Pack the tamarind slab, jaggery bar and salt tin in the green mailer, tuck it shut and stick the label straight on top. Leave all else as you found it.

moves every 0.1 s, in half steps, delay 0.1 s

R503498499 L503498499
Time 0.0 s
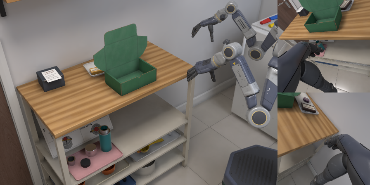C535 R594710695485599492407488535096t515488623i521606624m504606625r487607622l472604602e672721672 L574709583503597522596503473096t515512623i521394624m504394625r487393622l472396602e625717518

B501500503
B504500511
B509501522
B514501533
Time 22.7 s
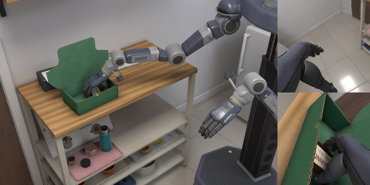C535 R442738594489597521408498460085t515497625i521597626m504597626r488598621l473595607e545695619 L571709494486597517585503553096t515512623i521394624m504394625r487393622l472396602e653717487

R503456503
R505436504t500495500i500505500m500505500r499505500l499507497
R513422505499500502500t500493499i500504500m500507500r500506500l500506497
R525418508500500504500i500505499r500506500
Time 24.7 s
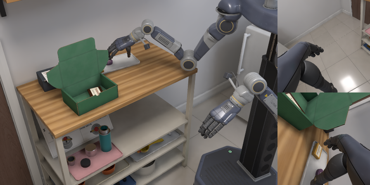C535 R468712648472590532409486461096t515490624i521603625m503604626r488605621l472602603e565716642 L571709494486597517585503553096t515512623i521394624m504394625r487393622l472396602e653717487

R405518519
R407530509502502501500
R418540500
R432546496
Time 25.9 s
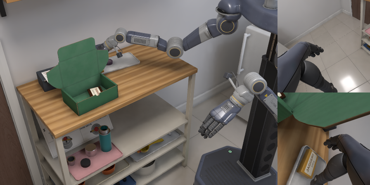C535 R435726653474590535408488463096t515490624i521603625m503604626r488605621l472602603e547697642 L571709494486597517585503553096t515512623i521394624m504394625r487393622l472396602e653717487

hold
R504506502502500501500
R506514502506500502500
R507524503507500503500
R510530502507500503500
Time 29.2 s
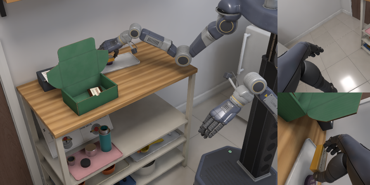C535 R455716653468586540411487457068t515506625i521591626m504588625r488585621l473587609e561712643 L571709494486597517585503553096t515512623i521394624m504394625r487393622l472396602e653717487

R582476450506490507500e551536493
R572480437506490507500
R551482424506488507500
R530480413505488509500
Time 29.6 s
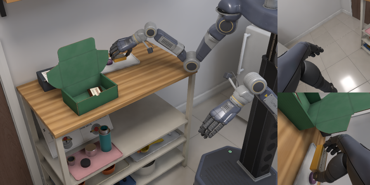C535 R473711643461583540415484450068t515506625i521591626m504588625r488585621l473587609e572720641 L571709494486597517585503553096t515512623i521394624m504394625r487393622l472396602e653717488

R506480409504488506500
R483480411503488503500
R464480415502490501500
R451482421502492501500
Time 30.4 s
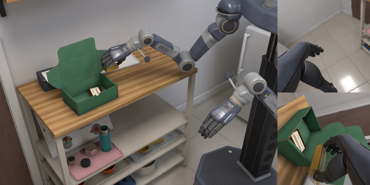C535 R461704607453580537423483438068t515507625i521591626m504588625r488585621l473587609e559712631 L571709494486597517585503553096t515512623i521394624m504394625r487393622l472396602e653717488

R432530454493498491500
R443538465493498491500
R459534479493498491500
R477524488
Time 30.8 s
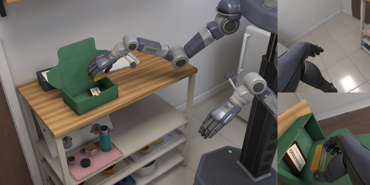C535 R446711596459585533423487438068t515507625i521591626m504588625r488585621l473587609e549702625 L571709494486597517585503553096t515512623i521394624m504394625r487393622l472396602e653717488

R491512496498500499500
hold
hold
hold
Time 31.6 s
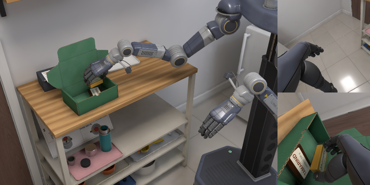C535 R442718594461587531423488438068t514507625i521591626m504588625r488585621l473587609e548700624 L571709494486597517585503553096t515512623i521394624m504394625r487393622l472396602e653717488

R502560501
R502548501t502512500i499489500
R502530501t501504500i500496500m500499500
R504516502t500499500i500501500m500501500r500501500l500501500
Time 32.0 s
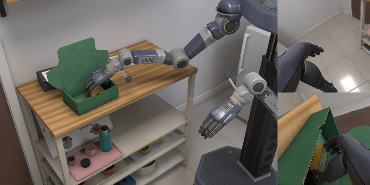C535 R442731594461587531423488438068t515506625i521592625m504588625r488585621l473587609e551704624 L571709494486597517585503553096t515512623i521394624m504394625r487393622l472396602e653717488

Rt499498500i500502500m500503500r500503500l500503500
Rt499497500i500503500m500504500r500504500l500503500
Rt500496500i500504500m500505500r500505500l500504499
Rt500493500i500506500m500507500r500510500l500508497
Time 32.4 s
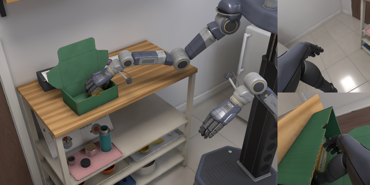C535 R442732594461587531423488438074t515503625i521595625m504591625r488588621l472590609e552705624 L571709494486597517585503553096t515512623i521394624m504394625r487393622l472396602e653717488

R502498501i500502500
Ri500499500
R502496501
R502488501
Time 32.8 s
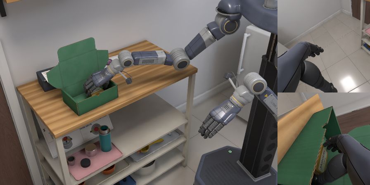C535 R442732594461587531423488438085t515497625i521597625m504597625r488597621l472597606e552705624 L571709494486597517585503553096t515512623i521394624m504394625r487393622l472396602e653717488

R502476501
R506454502
R510434506t500503500i500496500m500496500r500495500l500497501
R524420516499498502500t500504500i500495500m500495500l500496502
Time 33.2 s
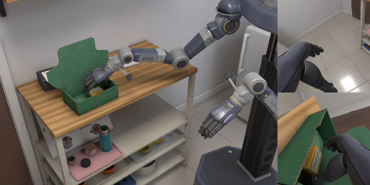C535 R442725594461587531423488438085t515497625i521597625m504597625r488597621l472597606e551704624 L571709494486597517585503553096t515512623i521394624m504394625r487393622l472396602e653717488

R540418528498498504500i500495500m500495500r500494500l500497501
R557428539498498504500t500503500i500496500m500496500l500497501
R572440552498496504500t501500500i500499500m500499500
R579456561498496504500t500505500i500497500m500498500e534534538
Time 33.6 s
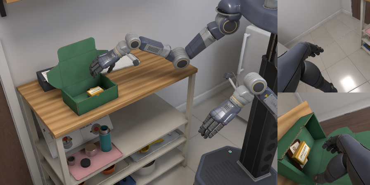C535 R452708601458586530425485436074t515501625i521590625m504591625r488591621l472593608e552706628 L571709494486597517585503553096t515512623i521394624m504394625r487393622l472396602e653717488

R583470567498498504500t500502500i500499500m500499500
R580482573t500503500i500497500
R575490579t500500499i500501500
R563500587
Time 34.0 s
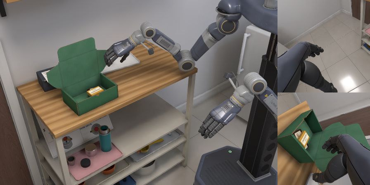C535 R469702616455585528426482435070t515504625i521588625m504590625r488590621l472592608e562714635 L571709494486597517585503553096t515512623i521394624m504394625r487393622l472396602e653717487

R547506595500502500500t500499500
R522510602499504497500
R498514603500504496500
R476518598500502494500
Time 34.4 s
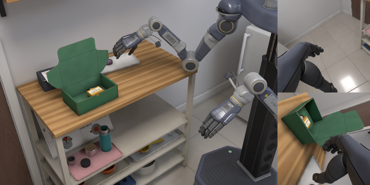C535 R477703637456585529425483436071t515503624i521590625m504590625r488590621l472592608e569719641 L571709494486597517585503553096t515512623i521394624m504394625r487393622l472396602e653717487

R459522593500504494500
R448526589500504494500
R441534584500502494500
R441542579500502494500
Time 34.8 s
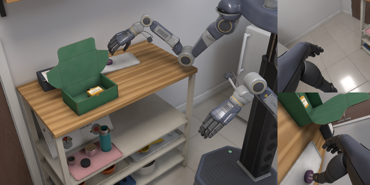C535 R467709658461587530423487438071t515503624i521590625m504590625r488590621l472592608e565714648 L571709494486597517585503553096t515512623i521394624m504394625r487393622l472396602e653717487

R443548574500504494500
R449554565500502494500
R457556556500502494500
R472548540500502494500
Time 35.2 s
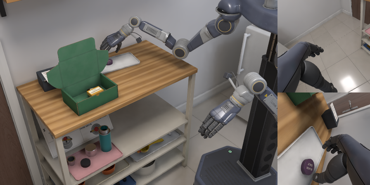C535 R455721674467590530421491439071t515503625i521590625m504590625r488590621l472592608e558706653 L571709494486597517585503553096t515512623i521394624m504394625r487393622l472396602e653717488

R486532522
R494514508501500498500
R499502502
hold
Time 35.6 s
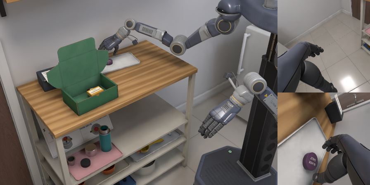C535 R451727678470591530421494440071t515503625i521590625m504590625r488590621l472592608e555701656 L571709494486597517585503553096t515512623i521394624m504394625r487393622l472396602e653717488

hold
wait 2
R503498497
hold
hold
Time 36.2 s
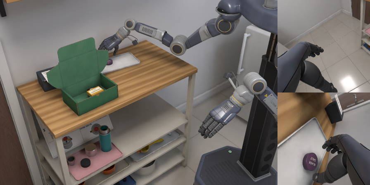C535 R452727678470591530421494439071t515503625i521590625m504590625r488590621l472592608e555701655 L571709494486597517585503553096t515512623i521394624m504394625r487393622l472396602e653717487

hold
R500504500
R500512500
R502522501499500502500
R501530503
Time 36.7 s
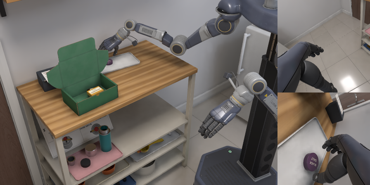C535 R451729678470591530421494440071t515503625i521590625m504590625r488590621l472592608e555701655 L571709494486597517585503553096t515512623i521394624m504394625r487393622l472396602e653717487

R501530503
R502528501t500504500i500496500m500496500r500495500l500495501
R503520499i500495500m500495500
R503510499t500504500
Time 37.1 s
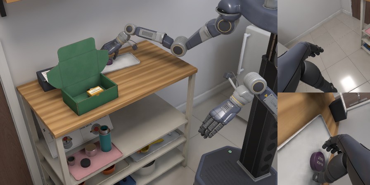C535 R451736679470591530421494440070t515504625i521589625m504589625r488589621l472591608e556702655 L571709494486597517585503553096t515512623i521394624m504394625r487393622l472396602e653717487

R503504499t500503500m500499500
Rt500509500i500496500m500498500
Rt500501500i500499500m500499500r500495500l500496500
Rt501506500i500495500m500497500r500493500l500493500
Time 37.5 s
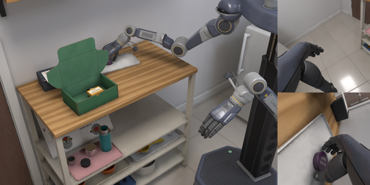C535 R451738678470591530421493440060t515509625i521584625m504585625r488586621l472587609e556703654 L571709494486597517585503553096t515512623i521394624m504394625r487393622l472396602e653717487

Rt501512499i500492500m500494500r500492500l500493500
Rt501517498i500490499m500493499
Rt501516498i500491499m500493499r500496500l500496500
Rt501515498i499489499m500493499r500495500l500495500
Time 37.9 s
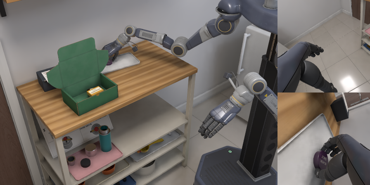C535 R451738678470591530421494440048t515516624i521579625m504581625r488577621l472580609e556703654 L571709494486597517585503553096t515512623i521394624m504394625r487393622l472396602e653717487

Rm500493499
Rt501516497i499488498m500493499l500497500
hold
hold
R504490502
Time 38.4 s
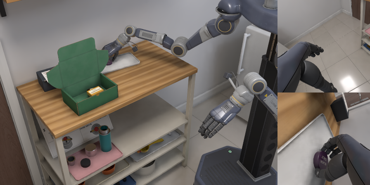C535 R451738678470591530421493440047t515516624i521578625m504579625r488573621l472574609e556703654 L571709494486597517585503553096t515512623i521394624m504394625r487393622l472396602e653717487

R504478500
R510460491
R518446482497500501500
R533442468
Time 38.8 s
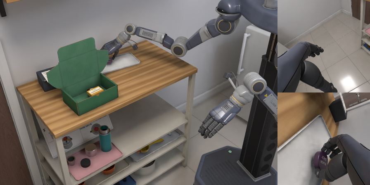C535 R452733678470591530421493440047t515516624i521578625m504579625r488573621l472574609e557703654 L571709494486597517585503553096t515512623i521394624m504394625r487393622l472396602e653717487

R547444455497502501500
R556454439
R562464430
R560474423500498500500e534536480
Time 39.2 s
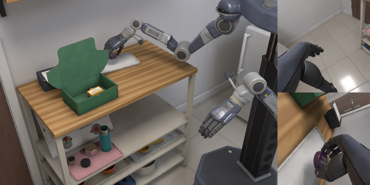C535 R461722668469591528420491440047t515516624i521578625m504578625r488573621l472574609e562710651 L571709494486597517585503553096t515512623i521394624m504394625r487393622l472396602e653717487

R554480417502496501500
R548482412504496500500
R539484408504496500500
R525486404504498500500
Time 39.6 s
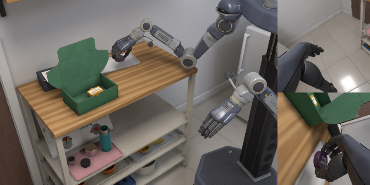C535 R473717650468590530421492439047t515516624i521578625m504578625r488573621l472574609e569717646 L571709494486597517585503553096t515512623i521394624m504394625r487393622l472396602e653717487

R512486403504498500500
R496486405504496500500
R482484408506496500500
R467482413504496500500
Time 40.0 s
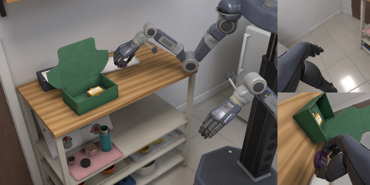C535 R476714629467589532423494437047t515516624i521578625m504578625r488573621l472574609e568718640 L571709494486597517585503553096t515512623i521394624m504394625r487393622l472396602e653717487

R454482418503498499500
R443484424503498499500
R433486431
R428490439497500501500
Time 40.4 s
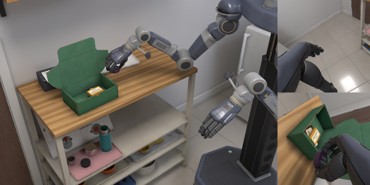C535 R465711610468588535424498435047t515516624i521578625m504578625r488573621l472574609e557711633 L571709494486597517585503553096t515512623i521394624m504394625r487393622l472396602e653717487

R425500447
R428512455494502500500
R437522463491502501500
R456524475491502501500
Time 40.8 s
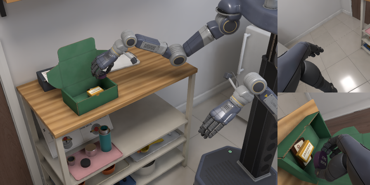C535 R449711598469589533423497436047t515516624i521578625m504578625r488573621l472574609e547699626 L571709494486597517585503553096t515512623i521394624m504394625r487393622l472396602e653717487

R473518487493502501500
R489510495
hold
hold
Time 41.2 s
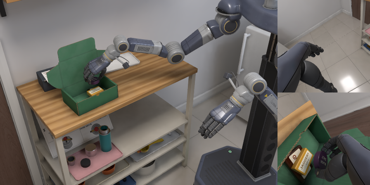C535 R442715593469590529423494437047t515516624i521578625m504578625r488573621l472574609e544695623 L571709494486597517585503553096t515512623i521394624m504394625r487393622l472396602e653717488

hold
hold
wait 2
R503498503
hold
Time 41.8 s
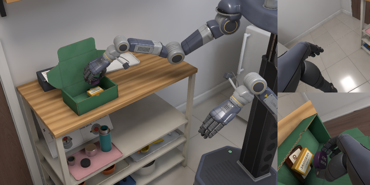C535 R442715593469590529423494437047t515516624i521578625m504578625r488573621l472574609e545695623 L571709494486597517585503553096t515512623i521394624m504394625r487393622l472396602e653717488

hold
hold
R502508501
R502520501
R502532501
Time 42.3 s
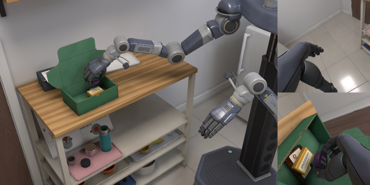C535 R442716594469590529423494437047t515516624i521578625m504578625r488573621l472574609e545695623 L571709494486597517585503553096t515512623i521394624m504394625r487393622l472396602e653717487

R500540500
R503542499
R503534499t500513498i500492499m500496499
R502520501t500504500i500497500m500499500
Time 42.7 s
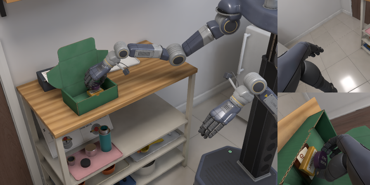C535 R441725594469590529423494437047t515516624i521578625m504578625r488573621l472574609e547698623 L571709494486597517585503553096t515512623i521394624m504394625r487393622l472396602e653717487

R502510501t500499500i500501500m500501500r500501500l500501500
Rt500498500i500502500m500502500r500503500l500503500
Rt500497500i500503500m500504500r500504500l500504500
Rt500496500i500504500m500505500r500505500l500505500
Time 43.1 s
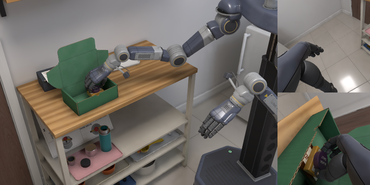C535 R441728593469590529423494437050t515514624i521580625m504580625r488574621l472575609e547699623 L571709494486597517585503553096t515512623i521394624m504394625r487393622l472396602e653717488

Rt500493500i500506500m500506500r500511500l500513500
Rr500510500l500511500
hold
hold
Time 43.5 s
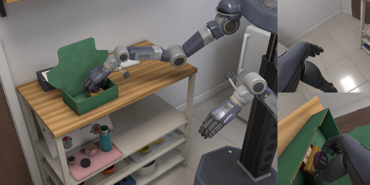C535 R441728593469590529423494437062t514508624i521585625m504586625r488584622l472588609e547699623 L571709494486597517585503553096t515512623i521394624m504394625r487393622l472396602e653717487

R504490502
R504478502
R507458505
R515440511
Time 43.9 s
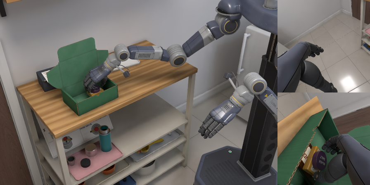C535 R442726594469590529423494437064t514507624i521586625m504587625r488586621l472589609e547699623 L571709494486597517585503553096t515512623i521394624m504394625r487393622l472396602e653717487

R533436525
R550442541
R566460554
R577474560
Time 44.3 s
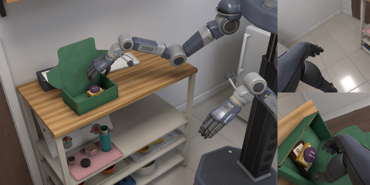C535 R448713599468590529423493437064t514507624i521586625m504587625r488586621l472589609e548701626 L571709494486597517585503553096t515512623i521394624m504394625r487393622l472396602e653717488

R579484559e538542538
R575490553
R557496539
R537498526
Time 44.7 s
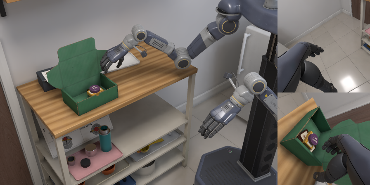C535 R465709611468590529423493437064t514507624i521586625m504587625r488586621l472589609e557710634 L571709494486597517585503553096t515512623i521394624m504394625r487393622l472396602e653717487

R519498512
R507498505
hold
R502500501
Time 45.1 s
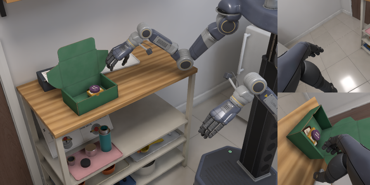C535 R469709615469590529423494437064t514507624i521586625m504587625r488586621l472589609e559712635 L571709494486597517585503553096t515512623i521394624m504394625r487393622l472396602e653717487

hold
hold
hold
R503500499
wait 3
B501501498
B503504493
B506509485
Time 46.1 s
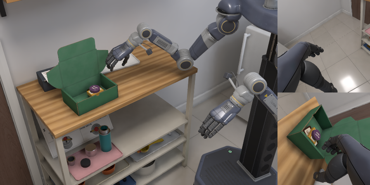C535 R470709615469590529422494437064t514507624i521586625m504587625r488586621l472589609e560713635 L571709494486597517585503553096t515512623i521394624m504394625r487393622l472396602e653717487

B509513478
B512517470
B515521463
B518525456
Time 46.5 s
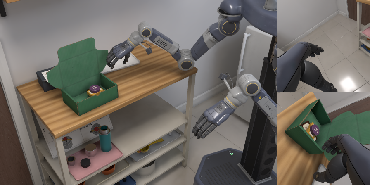C535 R470709620471590531418494442064t514507624i521586625m504587625r488586621l472589609e561712635 L563709493487597518588503547096t515512623i521394624m504394625r487393622l472396602e645717481

B521529450
B524532444
B526534439
B528536434
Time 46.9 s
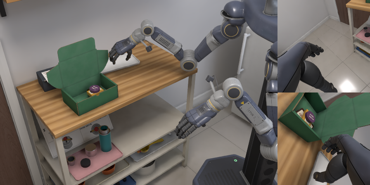C535 R474709632476590535411494456064t514507624i521586625m504587625r488586621l472589609e566712632 L546709492490597520594503533096t515512623i521394624m504394625r487393622l472396602e624717467

B530539430
B532541426
B533542423
B534543421
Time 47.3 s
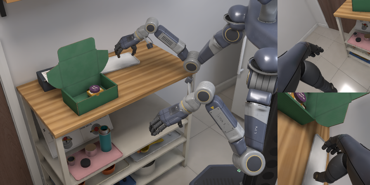C535 R481709648484590540403494476064t514507624i521586625m504587625r488586621l472589609e571712628 L522709495494597522599503512096t515512623i521394624m504394625r487393622l472396602e593717454

B535544420
B535545420
B535545420
B534544420
